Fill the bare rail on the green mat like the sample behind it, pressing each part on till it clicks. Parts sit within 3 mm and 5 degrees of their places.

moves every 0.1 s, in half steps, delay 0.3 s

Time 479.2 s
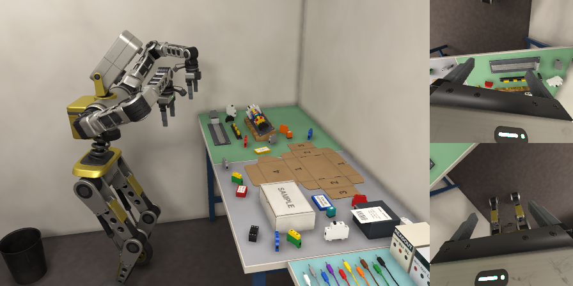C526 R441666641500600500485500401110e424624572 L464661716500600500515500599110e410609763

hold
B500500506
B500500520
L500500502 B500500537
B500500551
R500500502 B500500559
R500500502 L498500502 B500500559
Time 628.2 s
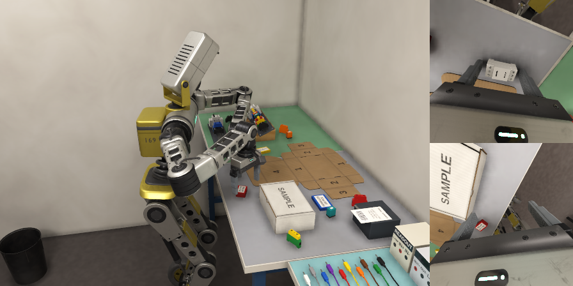C526 R522687533500600500431500427110e474647481 L517726624500600500475500597079e528656694

L500498500500500500460
L500500500500500500490
L500500500500500500490
L500500500500500500490
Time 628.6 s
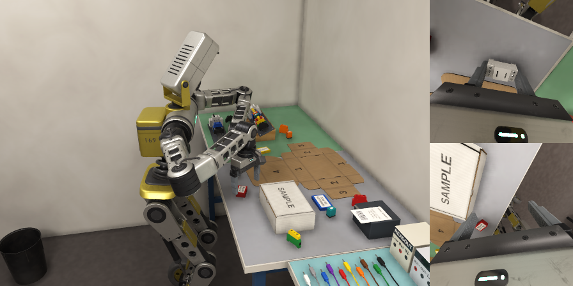C526 R522687533500600500431500427110e474647481 L517726624500600500475500597056e528656694

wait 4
L500458503
L503416510
L508400533500508500500
L514406559502520501500
L520440591502540501500
L524478614500556500500
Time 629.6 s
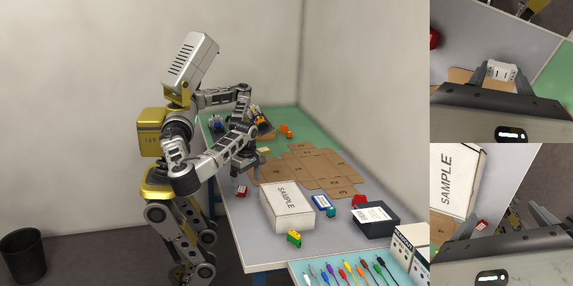C526 R522687533500600500431500427110e474647481 L517717625500600500475500597056e527651696

L520496626500560500500e395506614
L511500627502558501500e384508601
L503500628502556501500
L495502630503556500500
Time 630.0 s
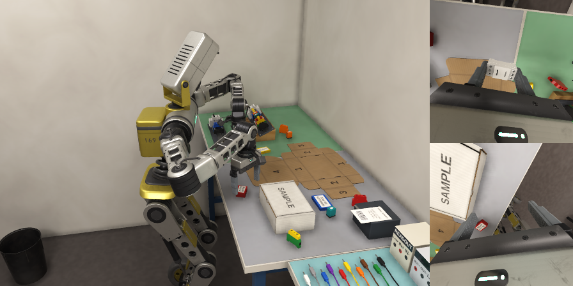C526 R522687533500600500431500427110e474647481 L521703644500600500504500600056e513645716

L485502630503556500500
L477502627502556501500
L470502626500556500500
L461500625501556498500
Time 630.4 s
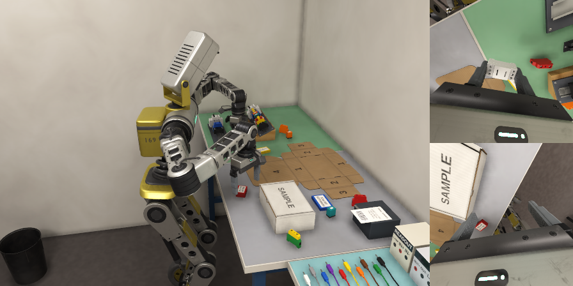C526 R522687533500600500431500427110e474646481 L520703676500600500550500586056e477650737

L452500621503556500500e369524489
L445502616502556501500e382526478
L441508611502560501500e392520471
L440518602502560501500e405512468
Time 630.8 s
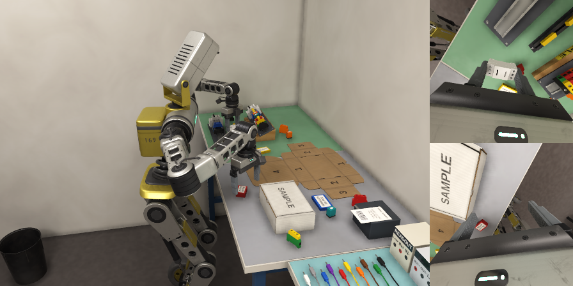C526 R522687533500600500431500427110e474646481 L512703703501600500582500558056e445654738

L454538573502538501500e437506474
L474552543e469502485
L490536520
hold
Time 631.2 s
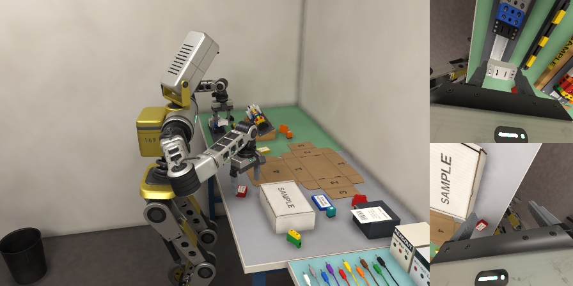C526 R522687533500600500431500427110e474646481 L500705723500600499597500523056e429657732

hold
hold
L500500500
L500504500
